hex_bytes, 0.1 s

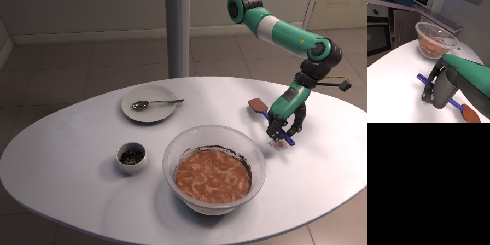R 302 721 633, 8 99 -15, -92 2 -40, 4, tips 28 39 133, 27 71 135, 9 56 79. Camera 787, 0 72 69, 100 0 0

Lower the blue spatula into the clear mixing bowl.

81280376C81C85180BFFF800800800800800800800800800
